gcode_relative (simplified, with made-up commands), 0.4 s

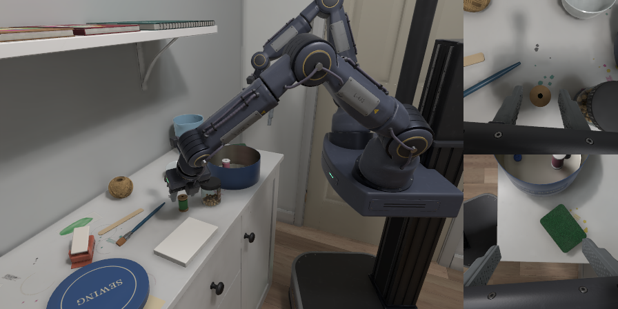R 426 -190 145, 10 31 -95, 95 -30 0, 110. L 641 206 55, 28 -44 -85, -84 -54 0, 48. Camera 467 941 527, 4 -91 -42, -100 -4 -1

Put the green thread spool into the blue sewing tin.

T2 G91 G1 X2.1 Y-3.6 Z-12.8
